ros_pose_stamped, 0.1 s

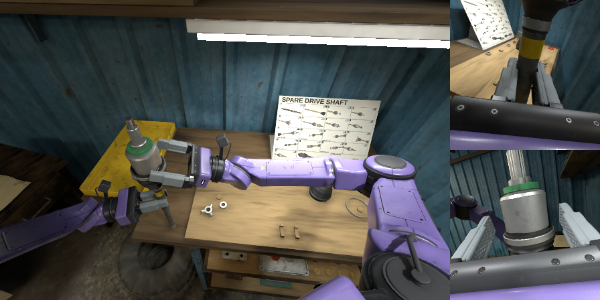R 483 -16 361, 31 89 34, 94 -33 0, 94. L 492 9 191, -16 -99 0, -99 16 0, 25. Base. Head -23 45. Camera 124 -32 714, 65 -28 -71, -40 -92 0
right_pose: {position: {x: 0.4830, y: -0.0163, z: 0.3608}, orientation: {x: -0.469, y: -0.332, z: -0.667, w: 0.474}}
right_gripper: {position: 0.0936}
left_pose: {position: {x: 0.4919, y: 0.0093, z: 0.1912}, orientation: {x: 0.459, y: -0.536, z: 0.458, w: 0.541}}
left_gripper: {position: 0.0246}
base: {forward: 0.0000, left: 0.0000, turn_left: 0.000}
head: {pan: -0.409, tilt: 0.785}

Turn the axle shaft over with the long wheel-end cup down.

right_pose: {position: {x: 0.4905, y: 0.0047, z: 0.3685}, orientation: {x: -0.471, y: -0.331, z: -0.666, w: 0.474}}
right_gripper: {position: 0.0940}
left_pose: {position: {x: 0.4926, y: 0.0093, z: 0.1900}, orientation: {x: 0.459, y: -0.538, z: 0.459, w: 0.539}}
left_gripper: {position: 0.0145}
head: {pan: -0.407, tilt: 0.785}
